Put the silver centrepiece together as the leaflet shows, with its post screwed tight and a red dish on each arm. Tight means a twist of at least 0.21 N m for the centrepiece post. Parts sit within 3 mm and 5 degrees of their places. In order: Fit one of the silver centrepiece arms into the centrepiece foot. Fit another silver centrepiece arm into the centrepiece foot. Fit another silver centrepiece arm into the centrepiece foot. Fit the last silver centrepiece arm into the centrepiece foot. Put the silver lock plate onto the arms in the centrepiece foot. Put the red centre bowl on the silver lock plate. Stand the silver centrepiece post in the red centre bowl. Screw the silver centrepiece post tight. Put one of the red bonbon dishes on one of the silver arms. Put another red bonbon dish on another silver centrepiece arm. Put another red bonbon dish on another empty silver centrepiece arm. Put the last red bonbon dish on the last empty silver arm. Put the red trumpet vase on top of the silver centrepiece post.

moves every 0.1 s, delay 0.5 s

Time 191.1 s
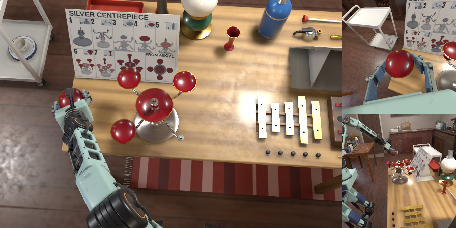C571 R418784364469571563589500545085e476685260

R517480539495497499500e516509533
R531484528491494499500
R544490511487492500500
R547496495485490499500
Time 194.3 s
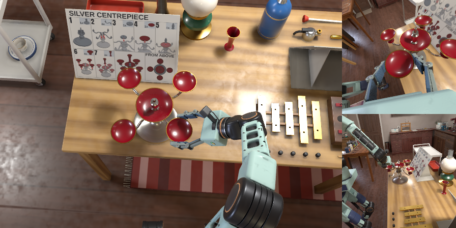C571 R509791340429568519523498597085e541682266

R502510500
R500508500
R499505500
R499503500
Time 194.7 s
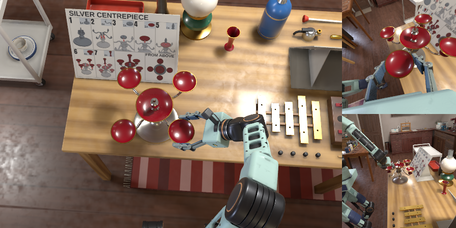C571 R511793339430569520523496597085e542682266

R498503501
R498503501
R499503501
R501503500
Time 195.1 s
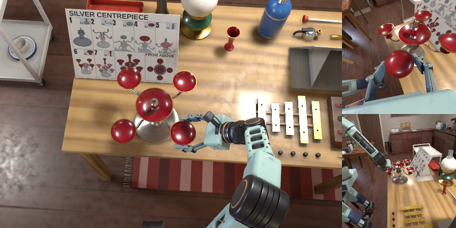C571 R512797339430569521524495597085e545684268

R501503500
hold
hold
hold
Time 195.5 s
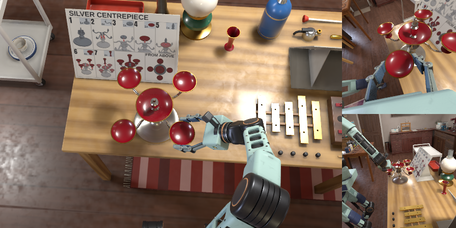C571 R511798340430569520524495597085e545684269

R500502500
R500505500
R500507500
R500506500500500499500
R500504500
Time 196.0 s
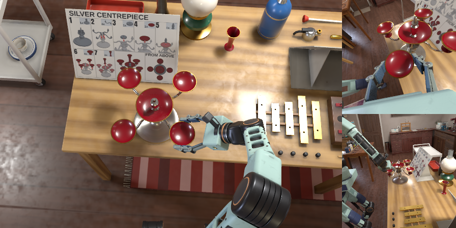C571 R512799339430569521524495597085e546685269

R500503500
R500502500
hold
hold
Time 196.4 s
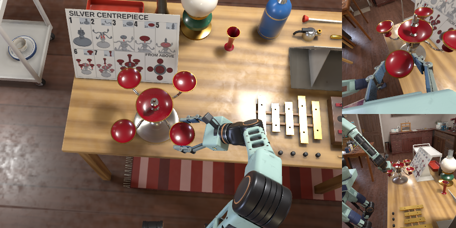C571 R512801340430569521524495597085e547686270

R500500500500500500519
hold
hold
hold
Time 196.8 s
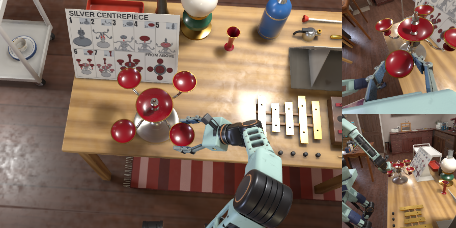C571 R512802340431569521524495597085e547686271

hold
hold
R504496499
R510487497
R515479495
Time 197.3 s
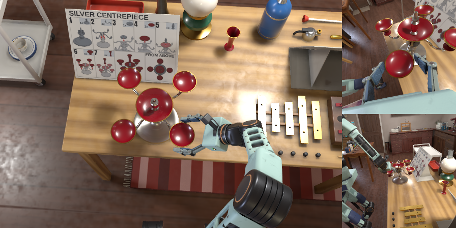C571 R512802339431569521524495597103e547686271

R519474493
R516478495
R508489498
hold
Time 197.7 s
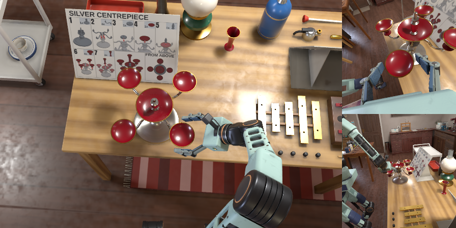C571 R513801339431569521524495597104e547686270

R499501500
hold
R501495506499502499460
R503486517498506498460
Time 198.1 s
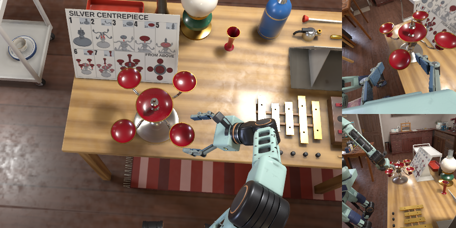C571 R519791337431569521524495597104e544682264

R508484529497510496460
R514489540497514495460
R519494546497516495500
R520498546497518495500
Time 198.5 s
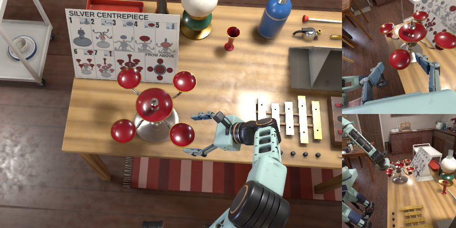C571 R519791337431569521524495597104e544682264

R520500545497519495500
R520501543498519496500
R521502542499519496500
R521503540500520496500
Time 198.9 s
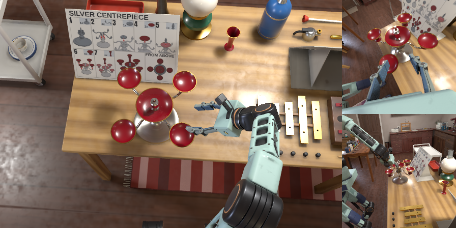C571 R524786351439574528540498592062e541681265

R521504539500520497500
R522505538501520497500
R523506537502520497500
R522505536503520498500
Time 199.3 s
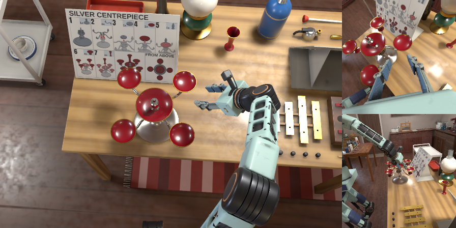C571 R532786371453579539563499578056e541684272

R522507537503520499500
R523510537504520499500
R521513537505519499500
R519517537505519500500
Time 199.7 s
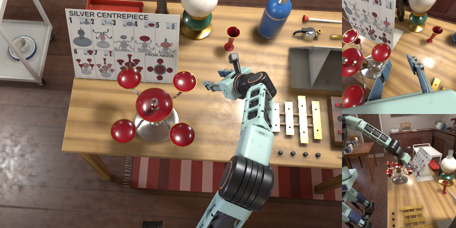C571 R541787388469581550582496557056e540687279

R516523537506518500500
R514529537508519501500
R511534535508518502500
R507538533508517502500
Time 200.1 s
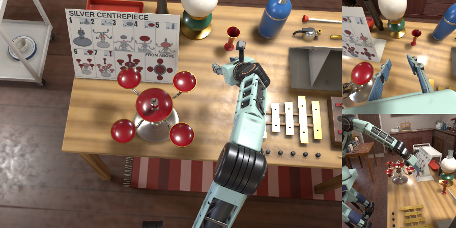C571 R550791404486579560595493531056e538692287

R504540531508515502500
R502538527508513502500
R503532522507510501500
R502529519505508501500
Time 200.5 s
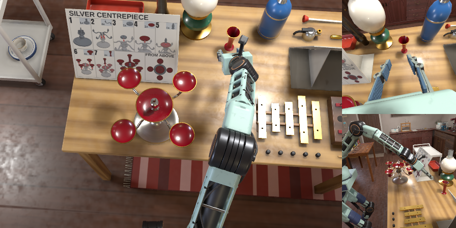C571 R557801420502573568600494503056e536701299

R501520513503505501500
R500509505502502500500
hold
hold
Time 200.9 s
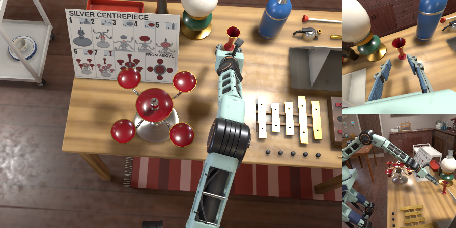C571 R558817432515566574598498482056e537716310

hold
hold
R507506508
R512513516
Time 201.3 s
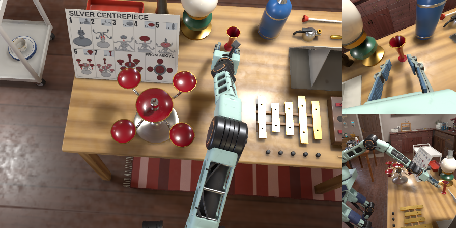C571 R559823437519563576597500476056e538726315

R511518520
R507517521500500501500
R505515520
R504514517
R503512514
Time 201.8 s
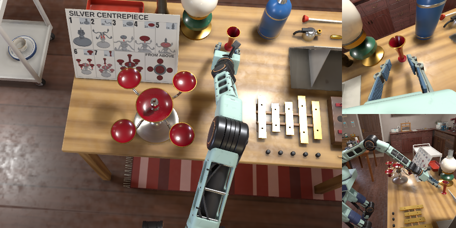C571 R560824438519563576597500476056e538727316

R502509511500500499500
R500505507
hold
hold
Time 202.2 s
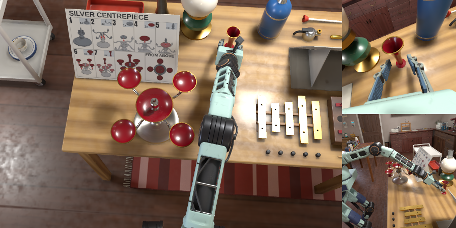C571 R564832447518563575597501476056e532741322

R500500500500500500460
R500500500500500500460
R500500500500500500460
R500500500500500500461
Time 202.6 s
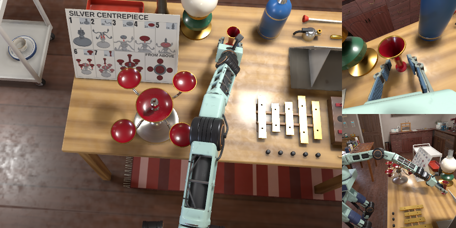C571 R565836451518563575597500476056e528751325

R500500500
hold
hold
hold
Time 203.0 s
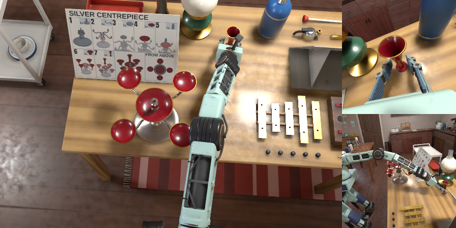C571 R565836451518563575597500476043e528751325

hold
hold
R495488493499498500500e500480497
R489476486497495500500e503461492
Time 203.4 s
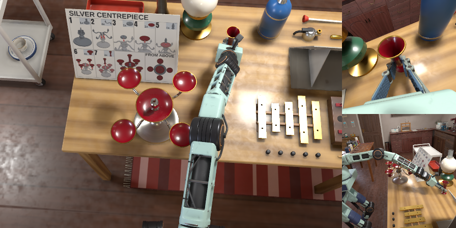C571 R565836451518563575597500476020e528751325

R483464480496491501500e505450487
R480463476494489501500e504449483
R478460473494487502500e503450481
R477461471493486502500e500455479
R475463470493484502500e502459478
R473463467494483503500e502462477
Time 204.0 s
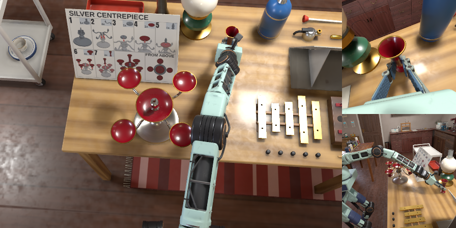C571 R562831449516564575598500479020e529743323

R471465467495483503500e503466476
R471467467495482503500e504471477
R471468466496481504500e504474477
R470468465498481504500
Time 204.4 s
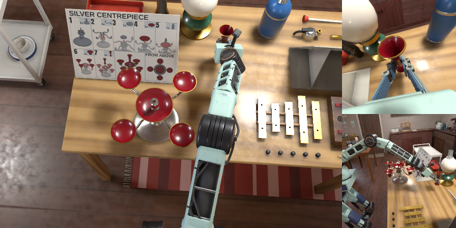C571 R553814438501570571600501498020e531722315

R469469466499481504500
R470469466499481504500
R470470465500481504500
R469471464501481504500
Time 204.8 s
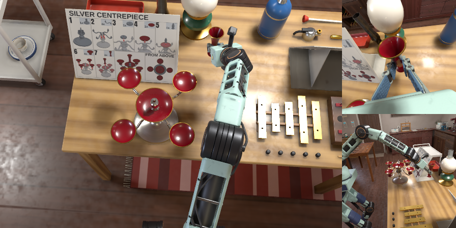C571 R541799424482575564597504522020e532706304

R468472463503481503500
R467474462504481503500
R467477461504481503500
R467481461504483503500
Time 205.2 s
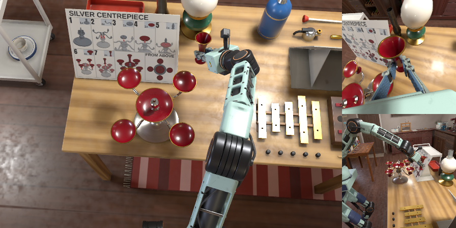C571 R528786409462574556587509548020e534696294

R465487461505484502500
R466492462505485501500
R467499468504487501500
R469505475504490501500
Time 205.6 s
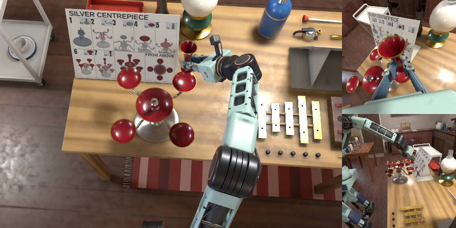C571 R514773393445569546571510570020e534688283

R472509481503492501500
R477510485502494500500
R488506492501496500500
R496502498
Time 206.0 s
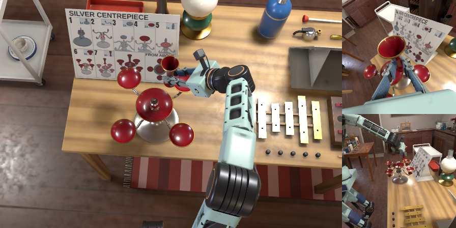C571 R500767377434565537552505585020e532682274

R500500500500500500500
hold
hold
R504504498
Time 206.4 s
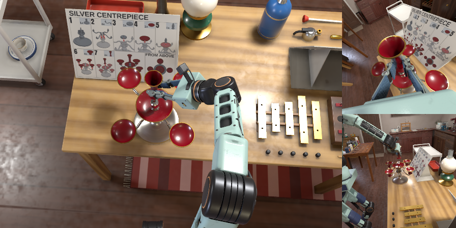C571 R488771367429563532542501591020e529681271

R507508496
R505509497
R502508499500500499500
R499506500
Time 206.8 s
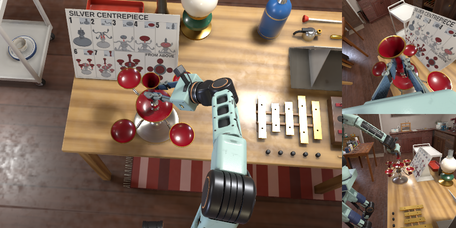C571 R487771367429563531541500591020e529681271

R499504500
R499503501
R499503501
R499504500
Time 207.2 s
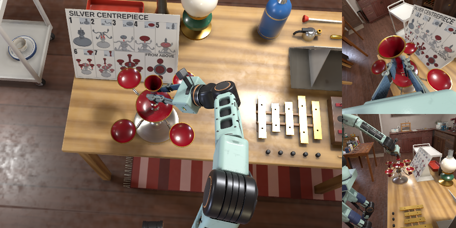C571 R489774366429563532541500591020e530681271

R500504500
R501502500
hold
hold
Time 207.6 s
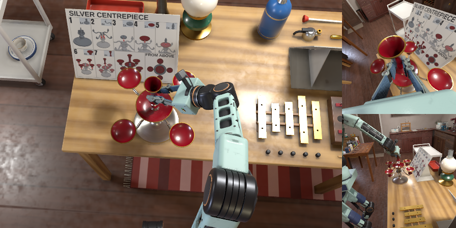C571 R489776366429563532541500591020e531682272

hold
R500503500
R500505500
R500507500
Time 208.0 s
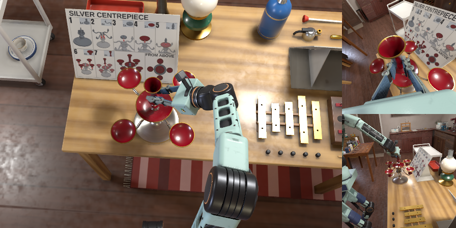C571 R489777366429563532541500591020e531682273

R500506500
R500505500
R500504500
hold
hold
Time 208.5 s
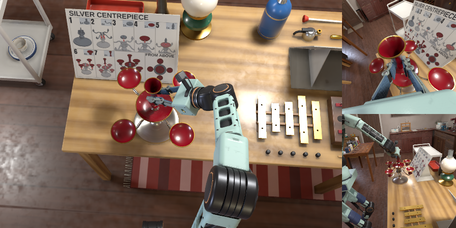C571 R489779366429563531541500591020e531682274

R500502500500500500530
hold
hold
hold
